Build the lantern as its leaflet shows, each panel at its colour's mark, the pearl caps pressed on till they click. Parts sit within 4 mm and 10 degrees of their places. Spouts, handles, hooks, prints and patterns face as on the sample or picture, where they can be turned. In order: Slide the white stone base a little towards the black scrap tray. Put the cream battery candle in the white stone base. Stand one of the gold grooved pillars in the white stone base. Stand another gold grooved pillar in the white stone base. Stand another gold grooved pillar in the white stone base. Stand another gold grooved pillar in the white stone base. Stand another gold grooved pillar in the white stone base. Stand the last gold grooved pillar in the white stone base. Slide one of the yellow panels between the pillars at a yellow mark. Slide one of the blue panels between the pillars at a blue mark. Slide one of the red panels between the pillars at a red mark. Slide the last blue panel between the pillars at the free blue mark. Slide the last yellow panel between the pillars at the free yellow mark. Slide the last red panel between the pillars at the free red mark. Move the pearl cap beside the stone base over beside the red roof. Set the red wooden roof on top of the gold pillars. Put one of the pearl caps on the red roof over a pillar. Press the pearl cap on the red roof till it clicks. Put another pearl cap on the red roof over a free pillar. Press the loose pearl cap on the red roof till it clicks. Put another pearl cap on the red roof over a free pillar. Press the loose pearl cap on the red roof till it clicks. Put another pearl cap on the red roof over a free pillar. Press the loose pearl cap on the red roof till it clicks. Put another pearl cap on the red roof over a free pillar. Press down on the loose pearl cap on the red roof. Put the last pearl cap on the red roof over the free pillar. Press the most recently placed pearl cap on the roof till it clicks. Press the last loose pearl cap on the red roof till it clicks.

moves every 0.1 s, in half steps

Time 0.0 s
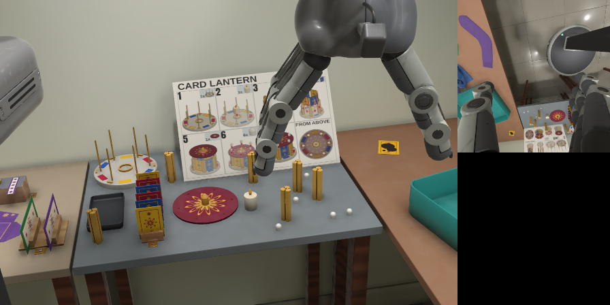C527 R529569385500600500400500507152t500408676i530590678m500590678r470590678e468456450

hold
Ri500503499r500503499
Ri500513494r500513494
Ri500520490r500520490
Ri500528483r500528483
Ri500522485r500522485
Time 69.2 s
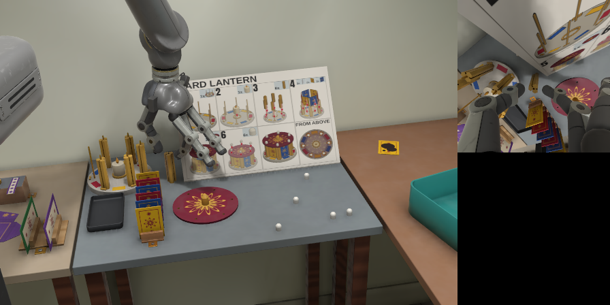C527 R454651547492600503590509458033t500471675i530624658m500527677r470625657e435502492

R500524500t500501500i500500499m500498500r500499500
Rt500506499i500497503m500493498r500497503
Rt500497501i500503497m500506502r500504497
Rt500497501
Rt500501501m500501502
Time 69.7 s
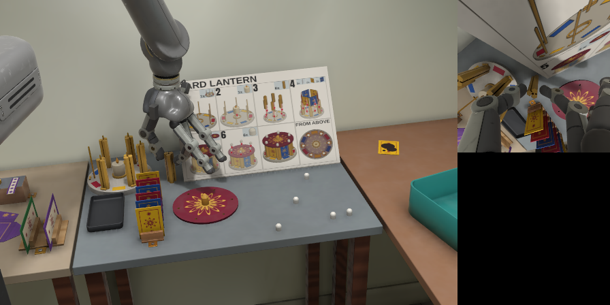C527 R454654547492600503590509458027t500473675i530623658m500523677r470624658e435504493

Rt500509501m500494501
Rt500501500i500500501m500498500
Rt500506498i500497503m500491497r500497502
Rt500505500i500500501m500495500r500500499
Rt500504499i500499501m500494498r500499501
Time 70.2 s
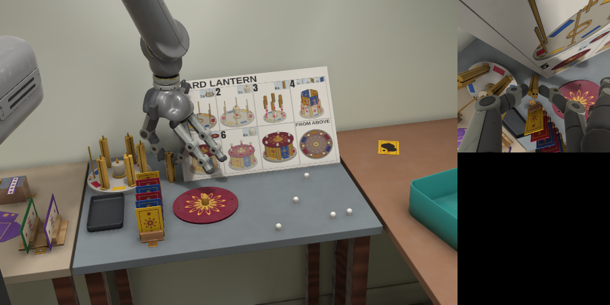C527 R454654547492600504590509458017t500478675i530624658m500518677r470622659e435504493

Rt500508498i500495504m500488496r500495504
Rt500512495i500492507m500481491r500492506
R500496500i500492507m500482492r500492506
R500470500500498500500t500512495i500494504m500481492r500492506e504470493
R498440499500494500500t500512496i500494504r500492505
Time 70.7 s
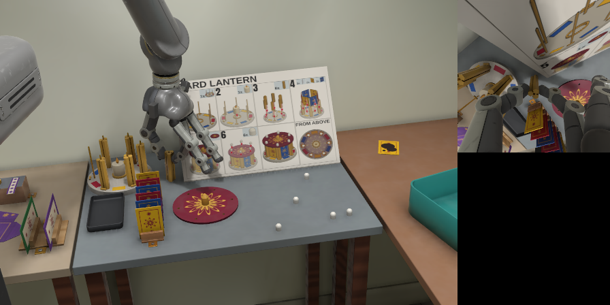C527 R454652547492600504591509458014t500480675i530613667m500517677r470614665e436502492

R494410500500484500500i500494504r500492505
R487392499500468500500i500492505r500492505
R477388499500444500500r500492504
R471398496497424500500r500492504
R467416498497414500500i500497502r500493504
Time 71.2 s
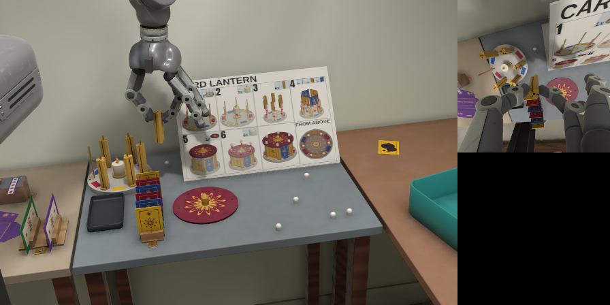C527 R449624546492600501600508498014t500480675i530604673m500517677r470602672e434479486

R463436497497410500500
R460450497499408502500i500498501r500496503
R457460497499408502500i500499500r500496502
R453468499497410500500
R448474502497410500500i500499500
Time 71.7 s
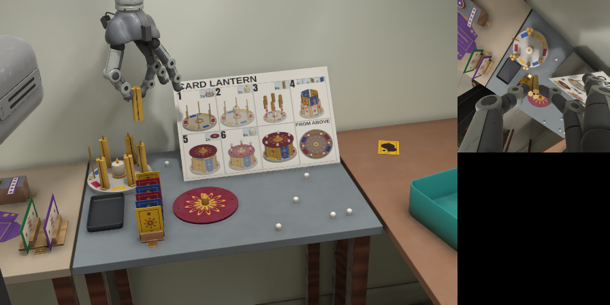C527 R438611546494600494566508575014t500480675i530601674m500517677r470595676e432471482

R444482504500410500500i500497501
R442492502500410500500e492498501
R444500504499410502500i500496502
R448508505499412502500
R452514506500412500500
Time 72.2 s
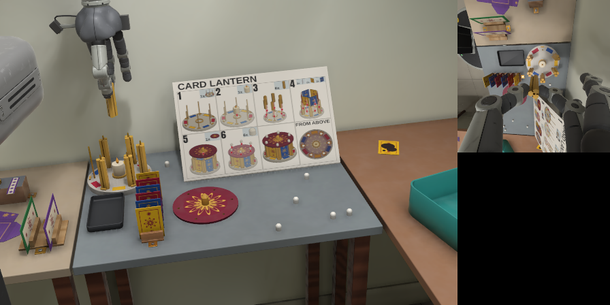C527 R423609547501600491485509599014t500480675i530597676m500517677r470595676e429471482

R456518504500410500500
R461520505500410500500
R466522505500412500500
R468524504500412500500
R469524505500412500500
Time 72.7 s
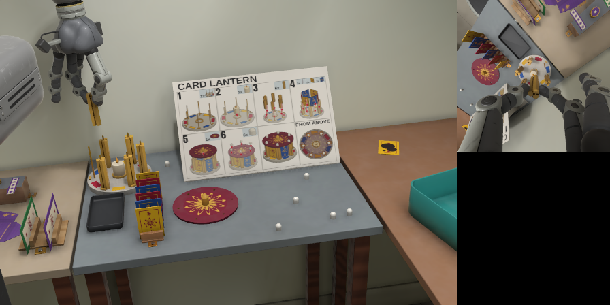C527 R413615548507600495416509553014t500480675i530596676m500517677r470595676e427475485

R469530505502412501500
R472536505502416501500
R480540504501434498500
R486540501501456498500
R493526499502478501500
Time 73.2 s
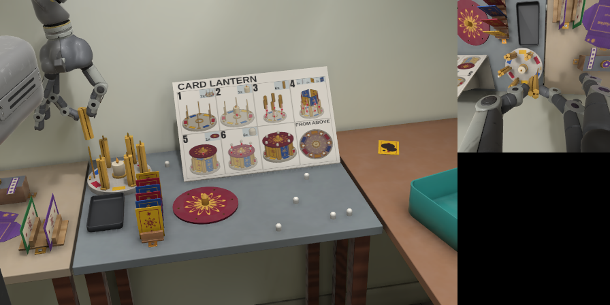C527 R406625549509600501401509488014t500480675i530596676m500517677r470595676e426482488

hold
R502498501500500500500
hold
hold
R501504498502500504500
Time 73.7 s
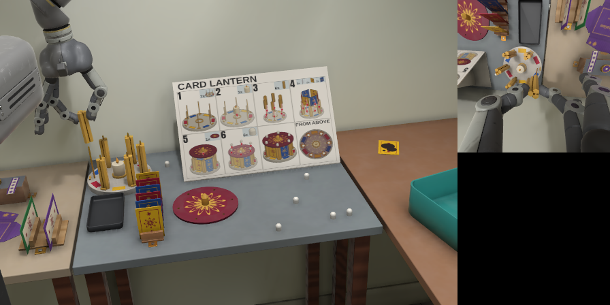C527 R406626549509600501401509485014t500480675i530596676m500517677r470595676e426483489

R503506497501500508500
R504510495501500508500
R501512498500500506500
R500514497
R501516498499498502500
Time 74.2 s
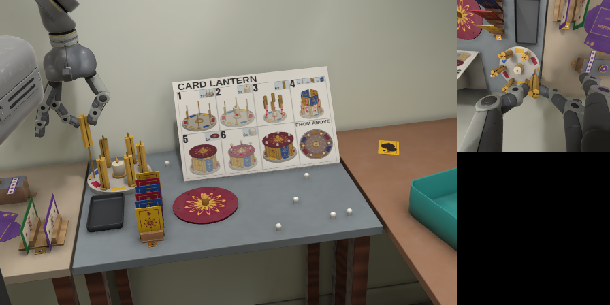C527 R406629549503600501401503485014t500480675i530596676m500517677r470595676e430485489

R500528500
R502540501502500501500
R500558500
R500568500
R500562500e495552514
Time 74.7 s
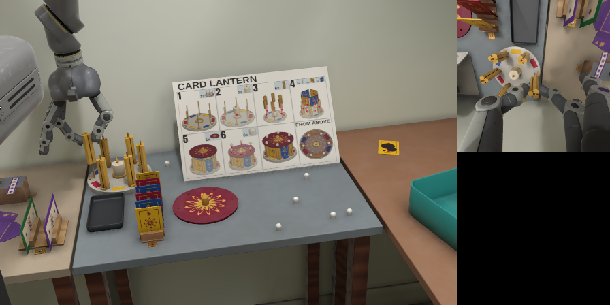C527 R406642549502600501401503484014t500480675i530596676m500517677r470595676e430495492

R498550499e499542510
R498534499
R500524500
R500512500
hold
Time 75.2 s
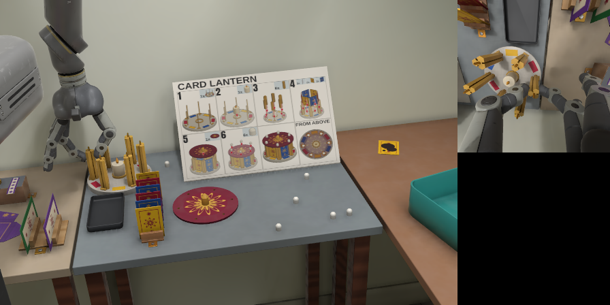C527 R406651549502600501401503484014t500480675i530596676m500517677r470595676e430502494

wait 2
Rt500506498i500499500m500490497
Rt500499500i500499500m500499500
Rt500498500i500501500m500501500
Rt500497500i500501500m500502500
Rt500497500m500503500
R500498500t500495500i500508496m500506500r500509496
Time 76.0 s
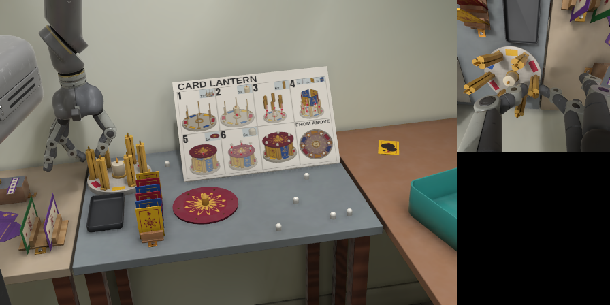C527 R406651549502600502401503484020t500477675i530596676m500520678r470595676e430502494

R500484500t500495500i500516491r500517491
R500470500i500521487m500504500r500517490
R500464500i500518487m500502500r500516489
R500468500r500514489
R501482498i500508493m500501500r500511492
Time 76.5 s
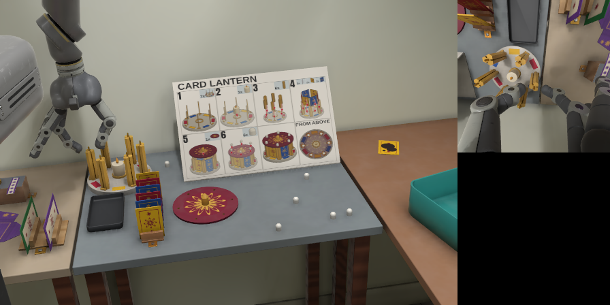C527 R406644549502600502401503484030t500472675i530619662m500525678r470617663e430496492

Rr500507494
R500500500
hold
R503498497t500503500i500501499m500496500r500503497
R516490479500504500500t500507500m500493500
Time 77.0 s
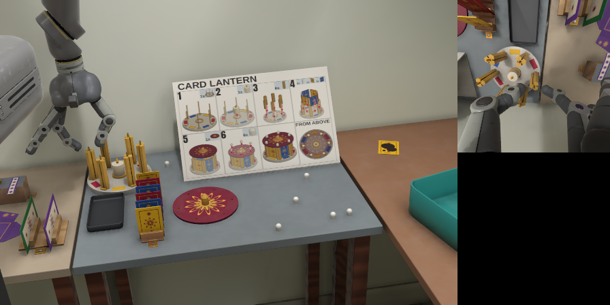C527 R406643548502600502401503484030t500473675i530624657m500525678r470619662e430496492

R531482455500510500500t500503500i500499501m500495499r500504496
R549474429500526503500i500501500m500498500r500505496
R561470412499546507500t500504500m500496500
R567472405498566509500m500497501
R569480400499580510500m500496500
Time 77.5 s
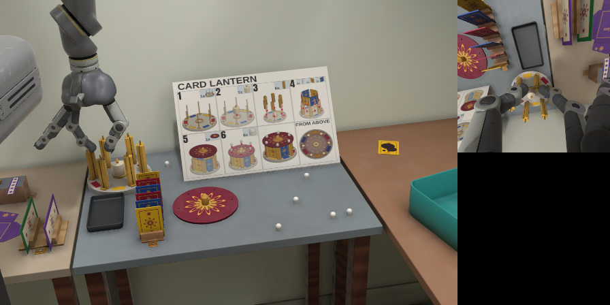C527 R420636529499600501402499519017t500478675i530624657m500519678r470623659e439480485

R570492399502582510500t500501500m500498499
R571504397503578508500t500505498i500499501m500491496r500499500
R571514397503578508500t500502500i500501499m500499500r500502498
R570518399505578507500t500503499i500500499m500496499r500501499
R566520406506576505500t500506498i500497503m500491497r500499500
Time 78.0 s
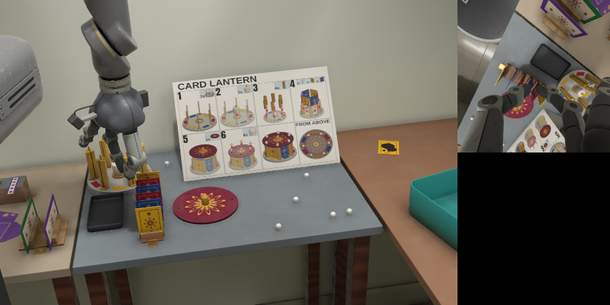C527 R439637501494599509443489582008t500482675i530623659m500514677r470621661e446471478

R558522415507572504500t500500501i500502498m500502501r500504496
R543524436504556501500t500501500i500503497m500499500r500504497
R527522460503536500500t500497502i500504496m500507503r500503497
R513516482500518500500i500502498r500505496
R502506494500504500500r500504496
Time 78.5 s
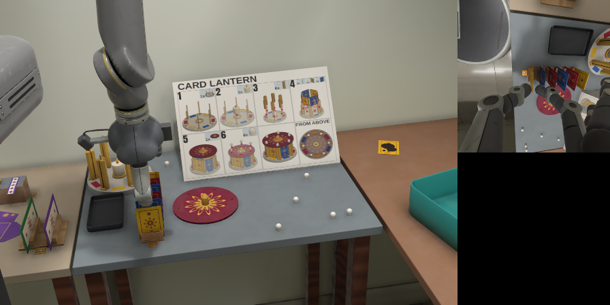C527 R450643486497599515485485598008t500483675i530624657m500514677r470621660e452476477

hold
hold
hold
hold
R500512503
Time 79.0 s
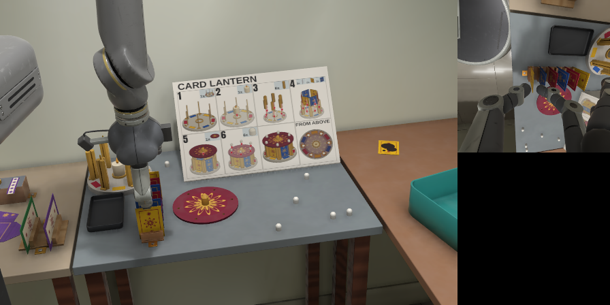C527 R450643486497599515485485598010t500482676i530624657m500515678r470625657e452476477

R500524503
R500528500
R500524500
R500524500
R500522500
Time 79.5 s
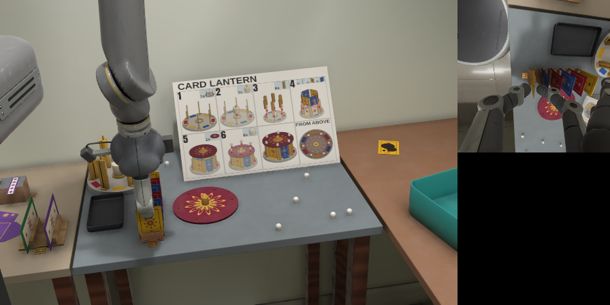C527 R450650487497599515485485598010t500482676i530624657m500515678r470625656e452483480

R500512500
hold
R498500499
hold
R499500502t500504500m500497500
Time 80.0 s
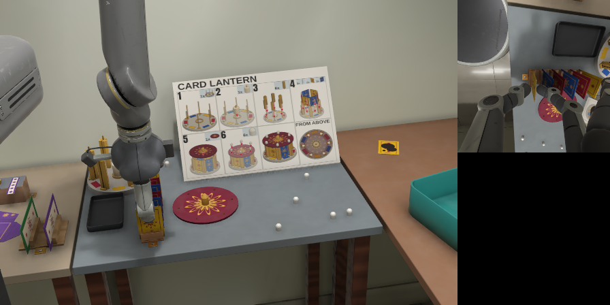C527 R450652487497599515485485598010t500482676i530624657m500515678r470625656e452484481

R499500504t500505500m500496500
R500500506m500496500
R499500504t500505500m500496500
Rt500505500m500496500
Rm500496500
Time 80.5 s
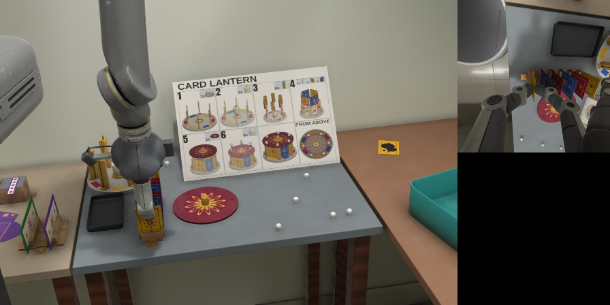C527 R449652488497599515485485598000t500488676i530624657m500511678r470625656e452484481

Rt500501499m500497499r500499501
Rt500504498i500495504m500491496r500495504
R500498500t500508496i500493506m500486493r500493506
R500486500491500498500t500509496i500492506r500492506
R500472503483500498500t500510496i500492506m500487494r500492506
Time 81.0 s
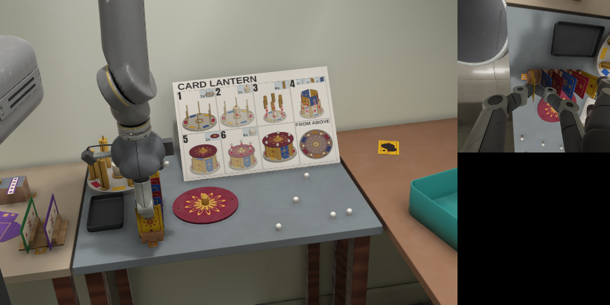C527 R450650487498599513485487598000t500489676i530618662m500509677r470619662e451483481

R499454504486500498500i500492506r500492506
R498440506t500509496i500492505r500492505
R492428515i500492505r500492505
R484422531i500492505r500492505
R471430554i500492505r500492505
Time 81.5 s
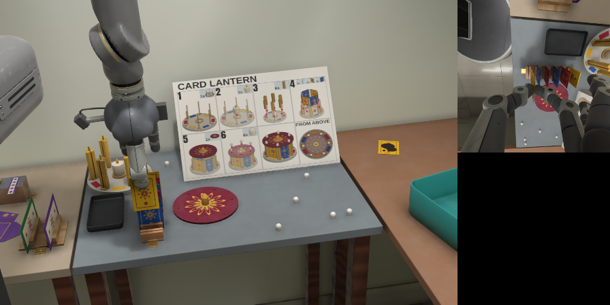C527 R448633491499600507485493599000t500489675i530606670m500509677r470607670e446466474

R461446575i500492505r500492504
R450464594i500492504r500492504
R447478606500500500500i500494503r500493504
R446488610
R448492608
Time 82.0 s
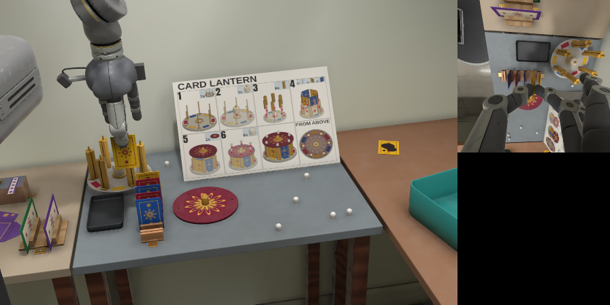C527 R434624517499600506485494599000t500489675i530596676m500509677r470596676e434463476

R451496601
R458500588
R470508564
R482512542
R491508519
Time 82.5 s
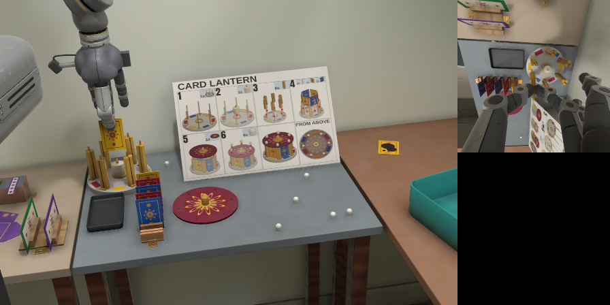C527 R424625538499600506485494599000t500489675i530596676m500509677r470595677e427471483

hold
R501500498
hold
hold
hold
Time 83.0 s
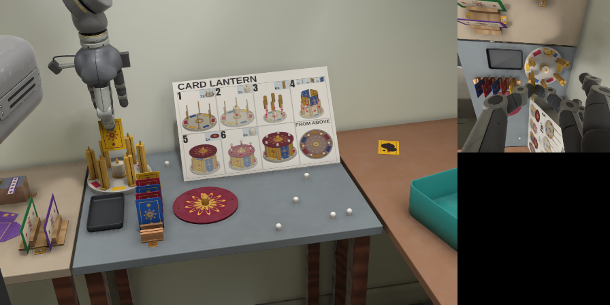C527 R424625538499600507485493599000t500489675i530596676m500509677r470595677e427471483

R497506500504500501500
R496514499506500502500
R495518496504500501500
R497516497504500501500
R497514500
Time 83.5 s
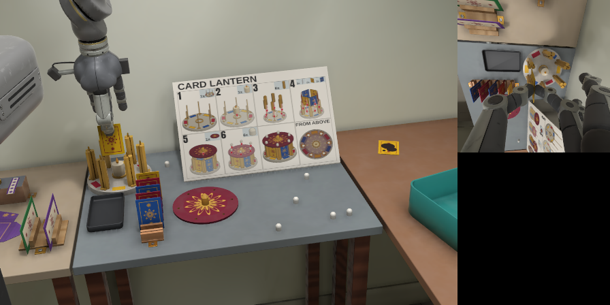C527 R423629538498599510485489598000t500489675i530596676m500509677r470595677e428473484

R500514500
R500514500
R500510500
R500504500
hold
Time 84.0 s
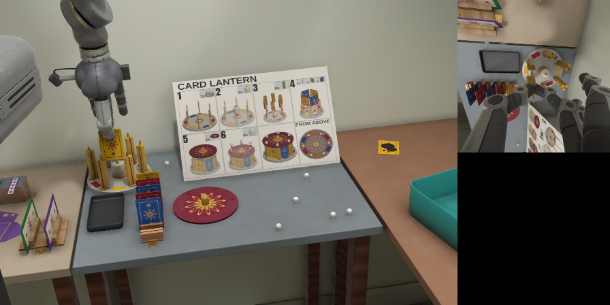C527 R423632538498599511485489598000t500489675i530596676m500509677r470595677e428475485

hold
R500524500
R501546498503500500500
R501556496516500503500
R501552496531500504500
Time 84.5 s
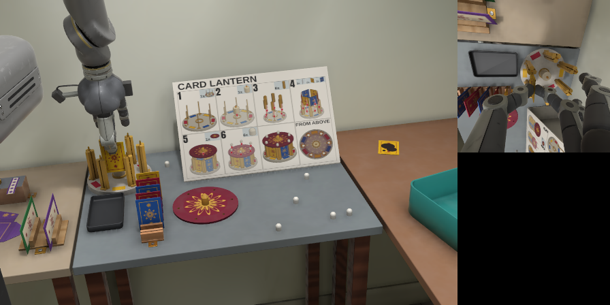C527 R423641538496598518485481597000t500490675i530596676m500509677r470595677e428481488

R501544493533500505500
R500534494526500504500
R501528498514500502500
R498524499
R498516499
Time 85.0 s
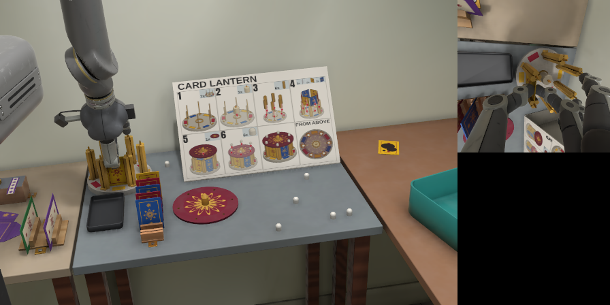C527 R423650537494594533485466593000t500490675i530595676m500509678r470595677e430488490

R500508500
hold
hold
Rt500506498i500499500m500490496
R500502500502498501500t500502499i500499500m500497499
Rt500499500i500501500m500501500
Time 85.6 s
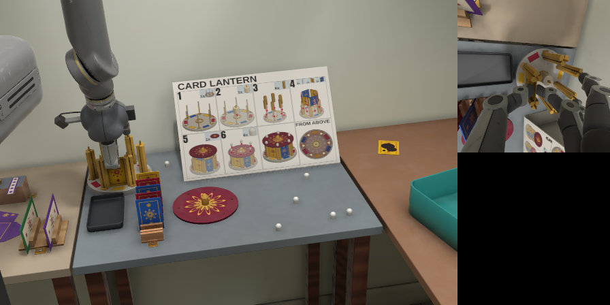C527 R423650537494594534485465593000t500490675i530594676m500511678r470595677e430489490

R500500500500500500500t500497500i500501500m500502500
R500484500t500496500m500502500
R501468498t500495500m500503499
R506468490498500499500
R514478475496500499500t500497500i500511494m500502500r500511494
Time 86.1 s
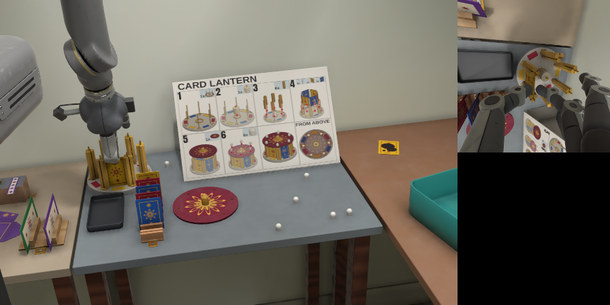C527 R424644536494594533485466593006t500485675i530596676m500515677r470595677e430484489

R525486453493500499500t500497501i500517490r500517491
R540488434493500499500i500518489m500501501r500517490
R550492416490500499500i500516489r500516489
R555494407487502499500i500513490r500513490
R557496404486502498500t500499500i500509493r500511491
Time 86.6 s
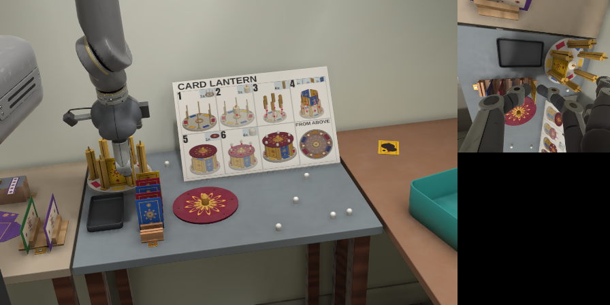C527 R436642514496597525485475596010t500483676i530621660m500516678r470620661e439478484

R556496406487500497500
R551496414489500498500i500502498
R543500426490500499500
R532508448493500499500i500501499
R521512470496500499500
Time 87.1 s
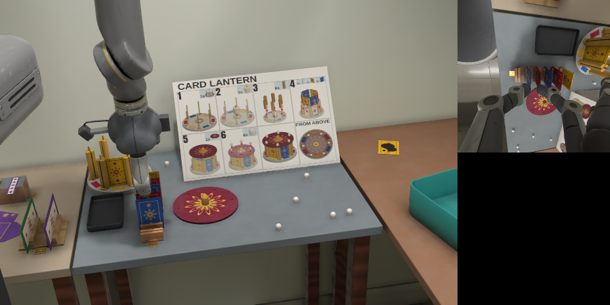C527 R448642495497599517485483597011t500482676i530624657m500516678r470624657e449475478

R509510487496500499500
hold
hold
hold
R497512503
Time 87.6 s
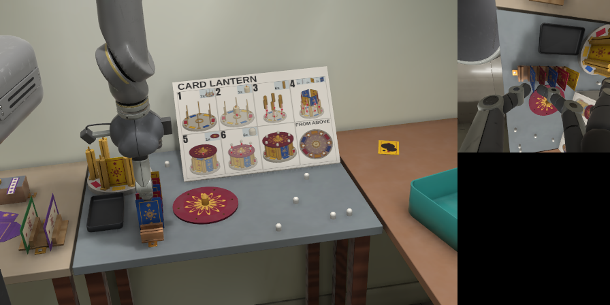C527 R449643494498599516485484598011t500482676i530625657m500516678r470624657e449476479

R496524505
R496528505
R500524503
R500522500
R500520500
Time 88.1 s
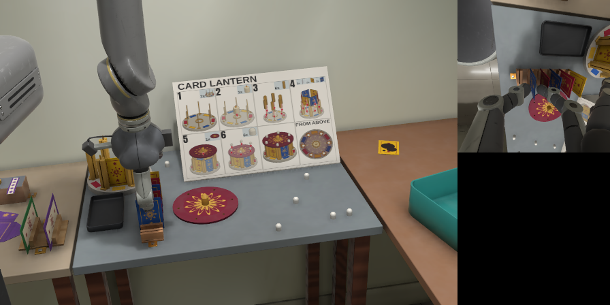C527 R448650495497599515485484598011t500482676i530625657m500516678r470624657e449483482

R500514500
hold
hold
Rm500502500
Rt500504500m500497500
R500500503t500505500m500496500
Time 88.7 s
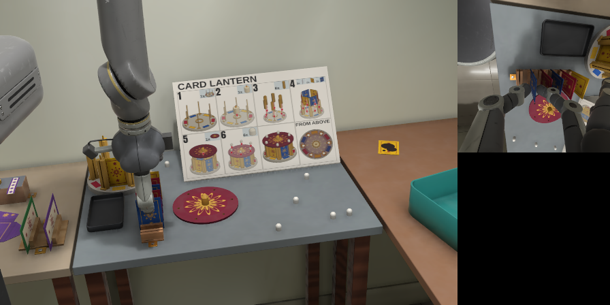C527 R448652495498599516485484598007t500484676i530625657m500514678r470624657e449484483

R499500507
Rt500505500m500495500
Rt500505500m500496500
Rt500501500m500499500
Rt500504498i500496503m500494497r500497503
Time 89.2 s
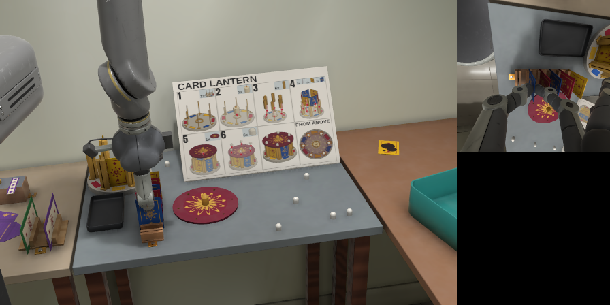C527 R448651496498599516485484598000t500488676i530625657m500510678r470624657e449484483

Rt500507496i500493506m500488494r500493506
R500498500t500508495i500493506m500487493r500493506
R499486502490500499500t500509496i500492506m500486494r500492506
R500472503483500498500i500492506r500492506
R499454504487500497500i500492506m500487495r500492506
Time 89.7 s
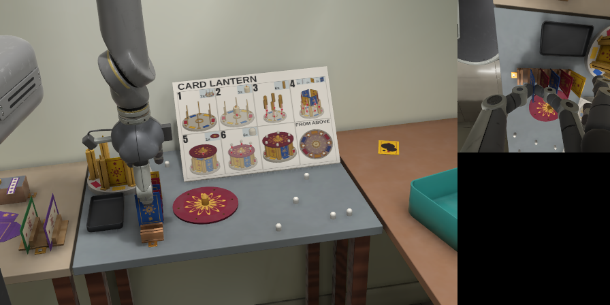C527 R448647496499600508485492598000t500488675i530613666m500508677r470613666e447481482

R498438506496498499500i500492505r500492505
R490422515500490500500i500492505r500492505
R480416525500482500500i500492505r500492505
R466428548497470500500i500492505r500492504
R452448570497460500500
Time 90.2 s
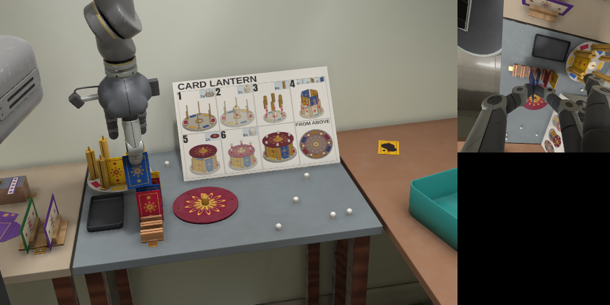C527 R442627504498600506467493594000t500488675i530601674m500508677r470601674e444464473

R444466589500454500500
R437478602500450500500i500499500r500495502
R435488605499448502500
R438494608502450501500
R439496609502452501500i500497501
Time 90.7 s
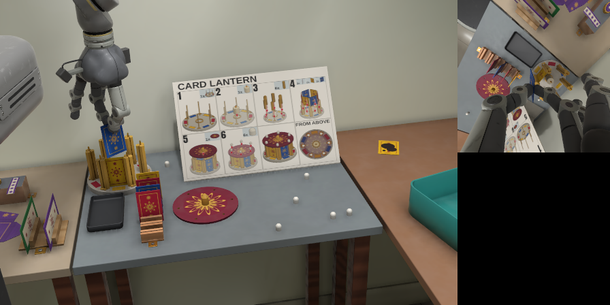C527 R425623532495600505427493568000t500488675i530599675m500508677r470595676e442469477

R438498608502452501500
R441502600502456501500
R446508589502460501500i500498501
R462512565503470500500
R477514541503482500500
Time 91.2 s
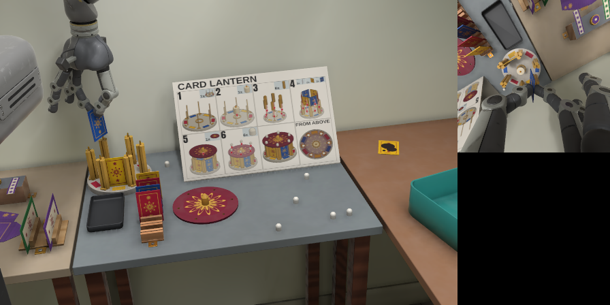C527 R411625555493600502408493538000t500488675i530595676m500508677r470595676e438484487

R489508519503492500500
hold
hold
R501500498500500500500
hold
R500500500
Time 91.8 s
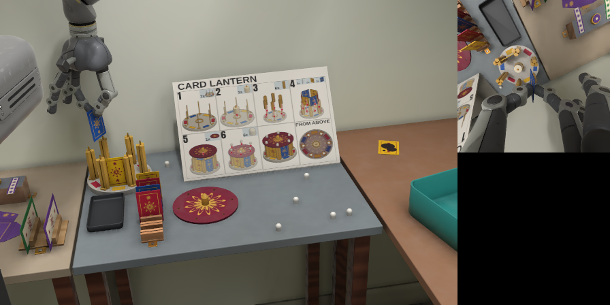C527 R411625556493600503407493536000t500488675i530595676m500508677r470595676e437487488

hold
R496504499502500504500
R491508498502500507500
R493512496503500508500
R494514498503498508500
